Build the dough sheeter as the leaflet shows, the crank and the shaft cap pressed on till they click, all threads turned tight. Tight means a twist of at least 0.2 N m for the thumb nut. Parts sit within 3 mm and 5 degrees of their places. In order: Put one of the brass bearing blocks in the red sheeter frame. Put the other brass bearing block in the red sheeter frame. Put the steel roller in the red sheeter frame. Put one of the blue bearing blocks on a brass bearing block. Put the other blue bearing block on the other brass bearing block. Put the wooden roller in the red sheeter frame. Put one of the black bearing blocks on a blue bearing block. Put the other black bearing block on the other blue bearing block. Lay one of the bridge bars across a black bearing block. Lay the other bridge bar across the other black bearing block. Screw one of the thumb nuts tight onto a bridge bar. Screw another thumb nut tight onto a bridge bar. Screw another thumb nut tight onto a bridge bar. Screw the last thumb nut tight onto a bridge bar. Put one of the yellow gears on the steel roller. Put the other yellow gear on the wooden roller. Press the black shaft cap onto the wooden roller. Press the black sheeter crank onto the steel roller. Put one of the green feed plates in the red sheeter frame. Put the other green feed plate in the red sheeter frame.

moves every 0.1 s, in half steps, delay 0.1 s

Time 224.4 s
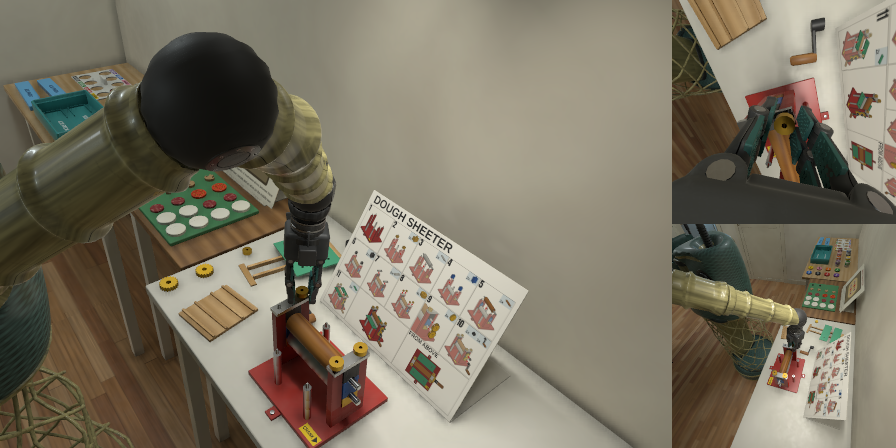C535 R490683450493600496598507520028e474550361

R500500500510390505500e524548457
R500498502508390502500e524548463
R498500502508388502500
R500500500508388504500e518544471
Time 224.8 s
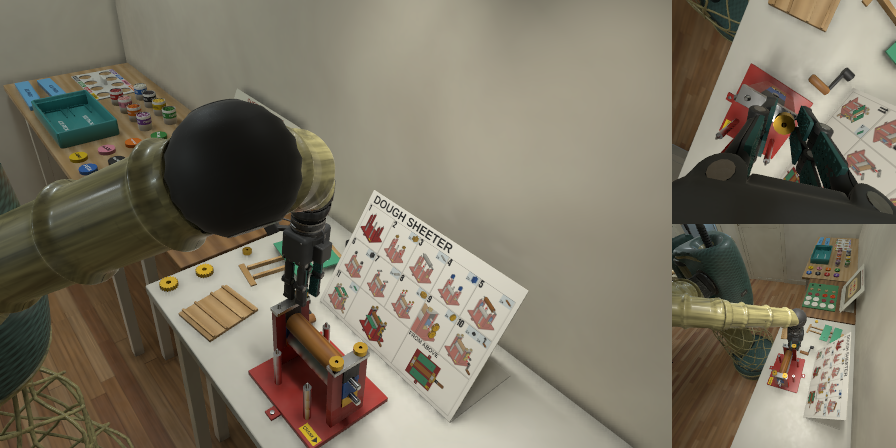C535 R490683450494600496542506591028e481563350

R500500500508392504500
R500500500508392504500e515542475
R498500502508394504487
R498500500504448502500
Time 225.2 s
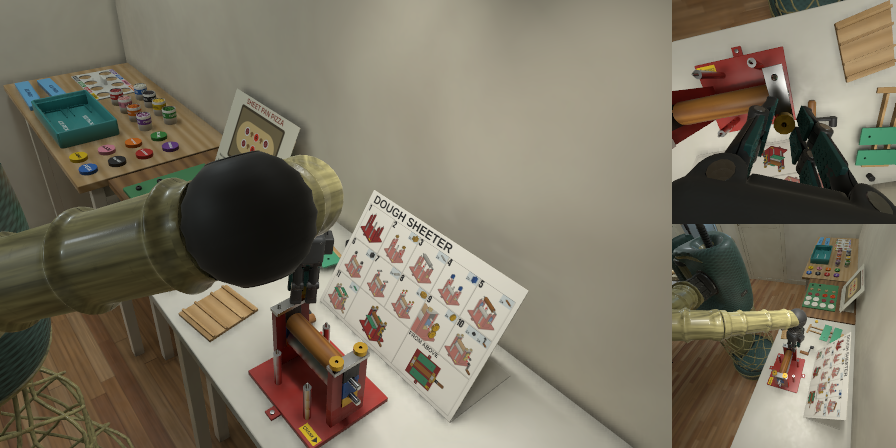C535 R490683449493600496473502596028e484569346

R500500500498534498500e496490504
R498500500494590496500
R498500500492606496500e487464521
R498500500490608497500
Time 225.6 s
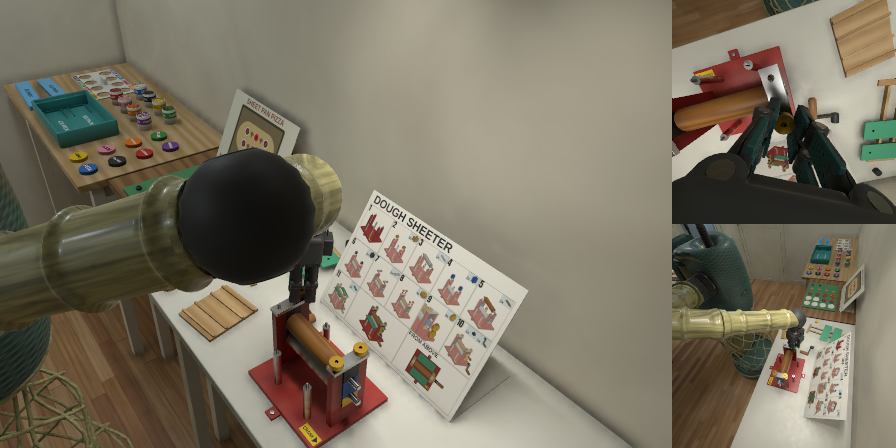C535 R491683449494600497500503600021e483569346

R498500500490608497500e484458531
R498498500490610497500
R498498500490610497500e478454539
R498498500490610497500
